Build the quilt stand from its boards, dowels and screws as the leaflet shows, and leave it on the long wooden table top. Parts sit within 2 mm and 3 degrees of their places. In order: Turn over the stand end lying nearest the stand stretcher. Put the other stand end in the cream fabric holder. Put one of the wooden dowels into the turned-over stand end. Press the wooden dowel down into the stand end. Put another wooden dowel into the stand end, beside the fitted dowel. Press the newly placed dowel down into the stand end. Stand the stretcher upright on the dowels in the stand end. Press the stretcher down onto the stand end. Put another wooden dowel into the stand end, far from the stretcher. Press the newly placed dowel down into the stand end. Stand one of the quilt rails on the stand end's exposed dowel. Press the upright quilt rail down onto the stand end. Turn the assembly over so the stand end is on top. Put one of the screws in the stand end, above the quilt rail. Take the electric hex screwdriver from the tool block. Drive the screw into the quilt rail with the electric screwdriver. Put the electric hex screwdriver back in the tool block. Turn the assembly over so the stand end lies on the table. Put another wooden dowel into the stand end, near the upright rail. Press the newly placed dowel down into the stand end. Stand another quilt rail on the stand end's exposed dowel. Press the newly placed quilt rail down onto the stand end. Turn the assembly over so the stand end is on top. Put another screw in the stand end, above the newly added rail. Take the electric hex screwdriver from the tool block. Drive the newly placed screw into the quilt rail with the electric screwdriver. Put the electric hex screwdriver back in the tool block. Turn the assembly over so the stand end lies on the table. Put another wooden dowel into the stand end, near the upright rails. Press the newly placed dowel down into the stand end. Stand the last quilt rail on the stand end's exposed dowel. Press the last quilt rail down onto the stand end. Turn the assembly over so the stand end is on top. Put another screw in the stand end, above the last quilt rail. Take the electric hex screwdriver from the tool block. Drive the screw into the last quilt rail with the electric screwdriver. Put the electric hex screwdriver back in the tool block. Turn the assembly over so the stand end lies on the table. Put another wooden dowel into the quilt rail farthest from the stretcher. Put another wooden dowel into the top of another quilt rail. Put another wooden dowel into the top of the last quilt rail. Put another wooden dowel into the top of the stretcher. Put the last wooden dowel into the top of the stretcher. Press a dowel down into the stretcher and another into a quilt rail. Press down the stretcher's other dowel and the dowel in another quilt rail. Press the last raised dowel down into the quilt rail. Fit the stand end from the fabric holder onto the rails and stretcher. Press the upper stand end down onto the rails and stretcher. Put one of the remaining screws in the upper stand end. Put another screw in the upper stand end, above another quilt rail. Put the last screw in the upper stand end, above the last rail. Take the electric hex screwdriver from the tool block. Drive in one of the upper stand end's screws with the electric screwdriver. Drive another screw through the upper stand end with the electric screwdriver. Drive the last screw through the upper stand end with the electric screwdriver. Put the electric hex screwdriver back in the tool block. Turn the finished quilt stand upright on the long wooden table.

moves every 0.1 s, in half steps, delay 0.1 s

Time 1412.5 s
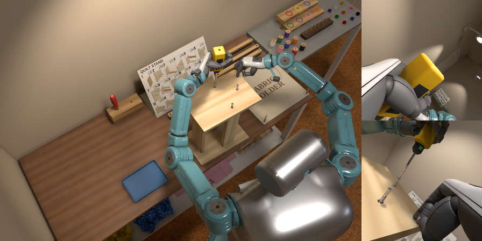C559 R564797489450586498417452528000t521544580i518544623m506544575e659785440 L549752475599494512512500401000t516463620i521448622m505462617e497800388

L499522508
L499528510496502496500
L499534512495502494500
L499536512t504474487m500500501
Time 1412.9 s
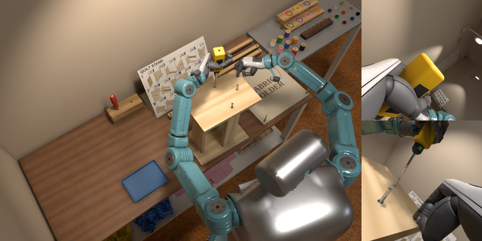C559 R564797489450586498417452528000t521544580i518544623m506544575e659785440 L549752474599492512512500401000t516463620i521448622m505462617e498801387

L499538512
hold
L499538514t502477489m500503499
hold
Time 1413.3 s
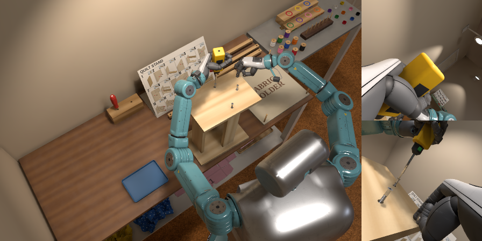C559 R564797489450586498417452528000t521544580i518544623m506544575e659785440 L549753474599492512512500401000t518461619i521448622m505459619e498802387

L499536514
L499536514495502494500
L499536512
L499538512
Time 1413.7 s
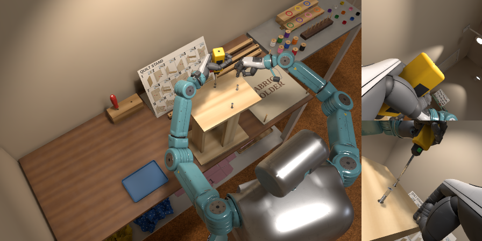C559 R564797489450586498417452528000t521544580i518544623m506544575e659785440 L549754474599493513513500401000t518462619i521448622m505459619e497802387

hold
L499536514
L499538514
hold
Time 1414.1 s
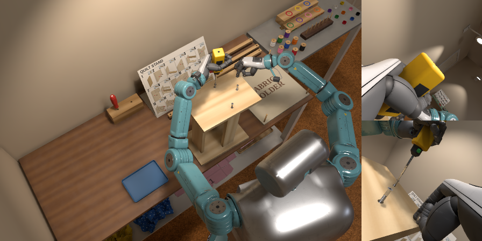C559 R564797489450586498417452528000t521544580i518544623m506544575e659785440 L549754475599493513513500401000t518462619i521448622m505459619e497803387

L501536512
L501538512
hold
L499538512
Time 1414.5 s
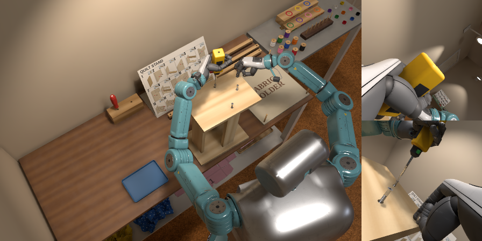C559 R564797489450586498417452528000t521544580i518544623m506544575e659785440 L549755475599493514514500401000t518462619i521448622m505459619e497803387

hold
L499538512
hold
L499538512
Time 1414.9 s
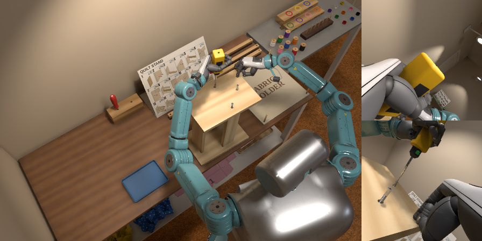C559 R564797489450586498417452528000t521544580i518544623m506544575e659785440 L549755475599493514514500401000t518462619i521448622m505459619e497803386

L499538512
L499538512
hold
L501538512
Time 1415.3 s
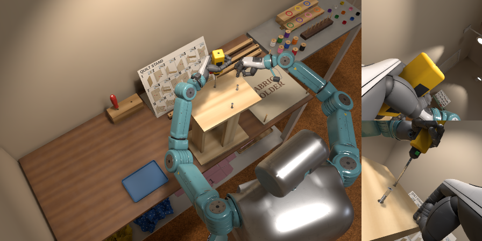C559 R564797489450586498417452528000t521544580i518544623m506544575e659785440 L549756475599493514514500401000t518462619i521448622m505459619e497804386

L501538512
L499538512
L499538512
L499538512
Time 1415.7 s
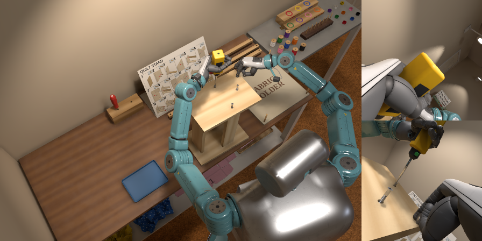C559 R564797489450586498417452528000t521544580i518544623m506544575e659785440 L549757475599493514514500401000t518462619i521448622m505459619e497804386

L501538512
L501538512
L501538512
L499538512
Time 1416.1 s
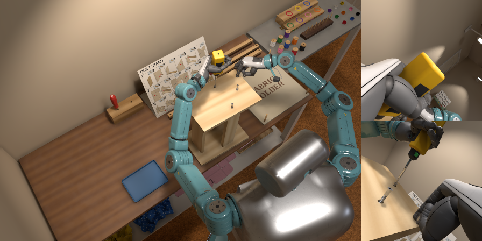C559 R564797489450586498417452528000t521544580i518544623m506544575e659785440 L549757475599493515515500401000t518462619i521448622m505459619e497805386

L499538512
L499538512
L501538512
L501538510
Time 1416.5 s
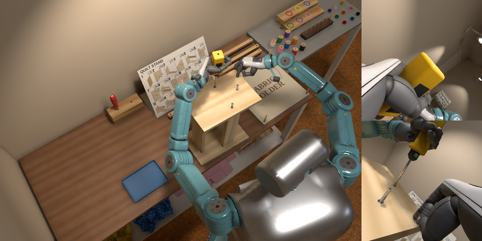C559 R564797489450586498417452528000t521544580i518544623m506544575e659785440 L548758475599493515515500401000t518462619i521448622m505459619e497805386

L501538510
L501538512
L501540512
hold
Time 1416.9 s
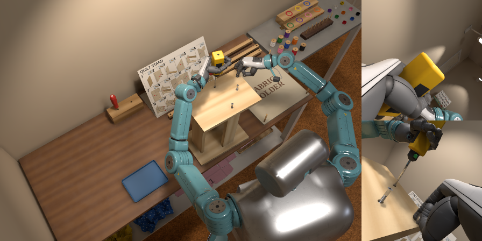C559 R564797489450586498417452528000t521544580i518544623m506544575e659785440 L549758475599493515515500401000t518462619i521448622m505459619e497805386

hold
L501540512
hold
L501540510
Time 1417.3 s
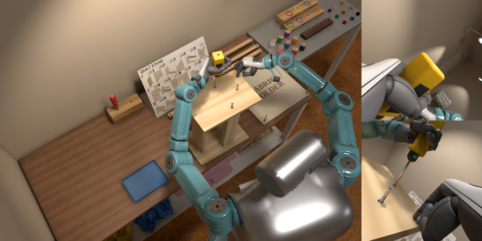C559 R564797489450586498417452528000t521544580i518544623m506544575e659785440 L548759475599493515515500401000t518461619i521448622m505459619e497806385

hold
hold
L501540512
hold
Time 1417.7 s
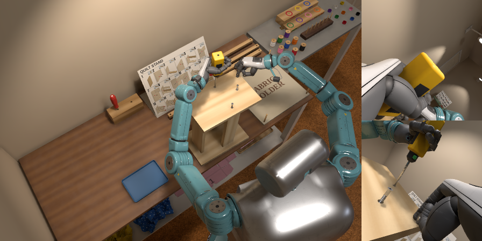C559 R564797489450586498417452528000t521544580i518544623m506544575e659785440 L548759475599493516516500401000t518461619i521448622m505459619e497806385

hold
hold
hold
L501528512495498494500
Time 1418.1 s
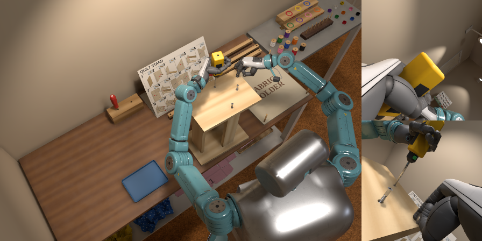C559 R564797489450586498417452528000t521544580i518544623m506544575e659785440 L548759475598492516516500401000t518461619i521448622m505459620e497806385

L501518514495486494500
L499510514497480494500
L499504514497478494500
L499500510499486494500
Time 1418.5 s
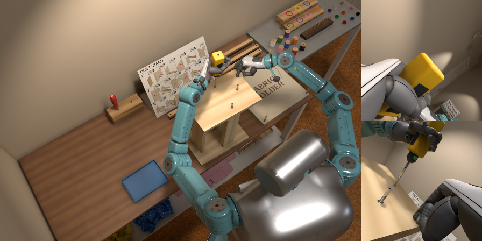C559 R564797489450586498417452528000t521544580i518543623m506544575e659785440 L548759477595492531531498405000t517461619i521448622m505459619e496808384

Ri502490495 L499494508
L497484506500498496500
L500476504
L502476502
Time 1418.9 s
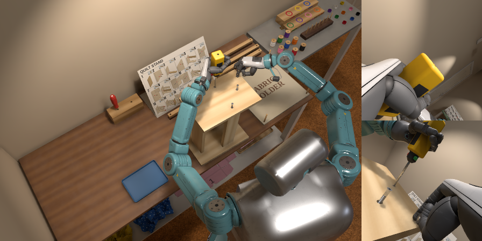C559 R563797489450586498417452528000t521544580i518542622m506544575e659785440 L548756477594490533533498406000t517461619i520448622m505459619e496807384

hold
hold
hold
hold
L499486506
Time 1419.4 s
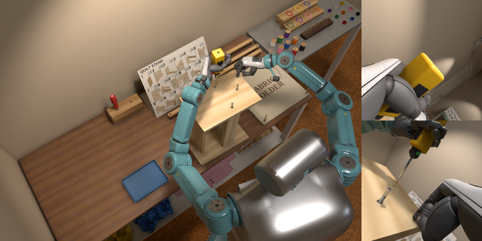C559 R563797489450586498417452528000t521544580i518543622m506544575e659785440 L548755477594490533533498406000t517461619i520448622m505459619e496807384

L501472506
L510462503t504477489i499522489
L524464502
L546474500498500504500e501470512
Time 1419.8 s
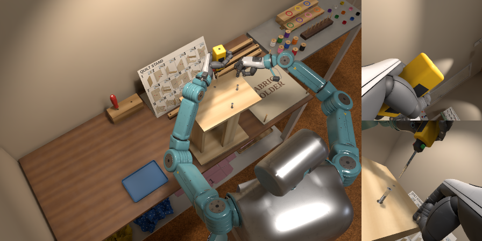C559 R563797489450586498417452528000t521544580i518543622m506544575e659785440 L550748477594490533533498406000t517461619i520449622m505459619e497802387

L568490500e495468508
L578500499497500506500e503474510
L579504497e523488516
L564508497498500504500e529500515
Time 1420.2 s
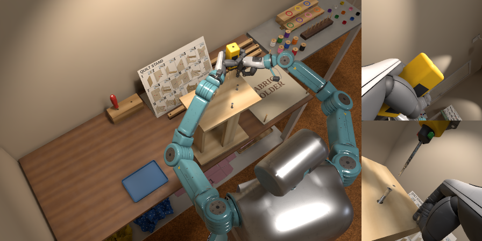C559 R563797489450586498417452528000t521544580i518543622m506544575e659785440 L566747476594493533533498406000t517461619i520449622m505459619e499797390

L548510500e525506510
L528514502e514508503
L514514503500500502500
hold
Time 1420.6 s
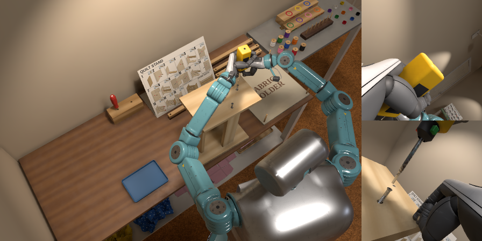C559 R563797489450586498417452528000t521544580i518543622m506544575e659785440 L573749475594494533533498406000t517461619i520449622m505459619e503799391

L502504504
hold
Ri502491495
L499502506
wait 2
L499506506
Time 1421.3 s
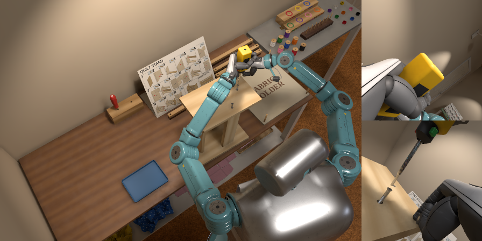C559 R563797489450586498417452528000t521544580i518543622m506544575e659785440 L573749475594494533533498406000t517461619i520449622m505459619e503799391

L497508508
L497510508
L497508506
L497506506
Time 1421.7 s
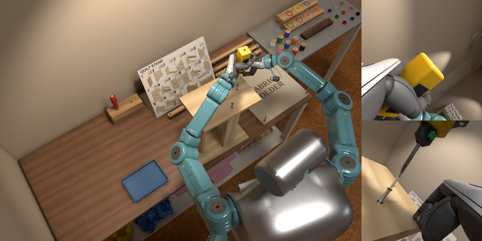C559 R563797489450586498417452528000t521544580i518543622m506544575e659785440 L572750475594494533533498406000t517461619i520449622m505459619e503800390

hold
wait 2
L502502504
L502504504
hold
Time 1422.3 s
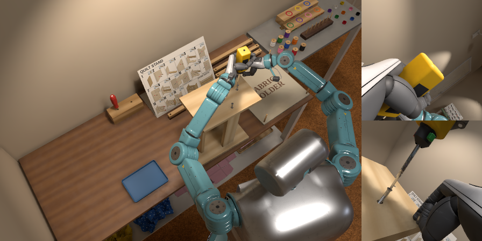C559 R563797489450586498417452528000t521544580i518543622m506544575e659785440 L572751475594494533533498406000t517461619i520449622m505459619e503800390

L499504506
L499506506
hold
L499508506
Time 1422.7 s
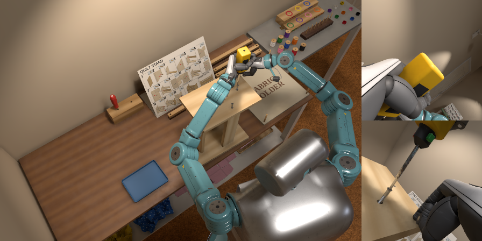C559 R563797489450586498417452528000t521544580i518543622m506544575e659785440 L572752475594494533533498406000t518461619i520449622m505459619e503801390

hold
L500504504
hold
L499504506
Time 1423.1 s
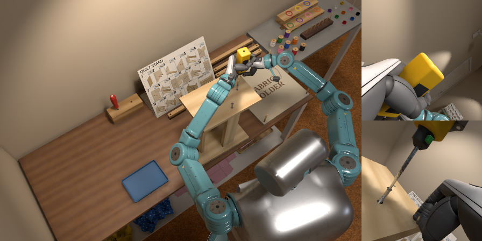C559 R563797489450586498417452528000t521544580i518543622m506544575e659785440 L572752475594494533533498406000t518461619i520449622m505459619e503801390

hold
hold
L500506504
L500508504
L500510504500500498500t503476489i499520490m500504498
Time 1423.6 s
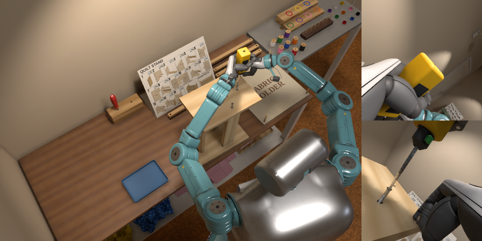C559 R563797489450586498417452528000t521544580i518543622m506544575e659785440 L572752475594494533533498406000t518461619i520449622m505459619e503801390

L500514504
L499514506498500498500
hold
hold
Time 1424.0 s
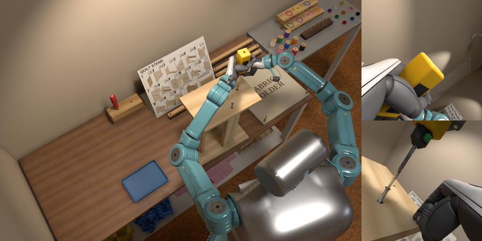C559 R564797489450586498417452528000t521544580i518543622m506544575e659785440 L572752474594493533533498406000t518461619i521449622m505460619e503802390

hold
hold
hold
L499516506498502496500
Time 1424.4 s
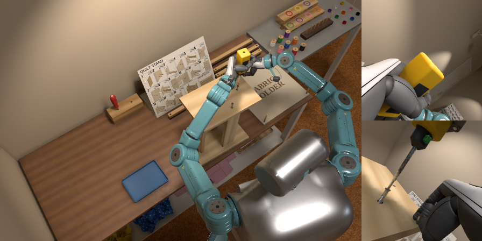C559 R563797489450586498417452528000t521544580i518543622m506544575e659785440 L572752474594493534534498406000t518461619i521449622m505460619e503802390

L501520506
L501526508498502496500
L501530510499502494500
L501534510
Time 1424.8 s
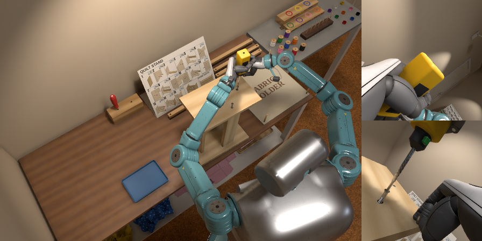C559 R564797489450586498417452528000t521544580i518543622m506544575e659785440 L572753474594491534534499406000t518461619i521449622m505460619e503804389

L501536510
L501536512
L501536514
L501538514
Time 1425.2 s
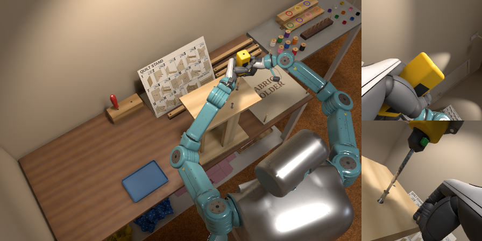C559 R564797489450586498417452528000t521544580i518544622m506544575e659785440 L572754474594491534534499406000t519461619i521449622m505460619e503804389

Ri502491496
L501538512
Ri502490495
L499538514
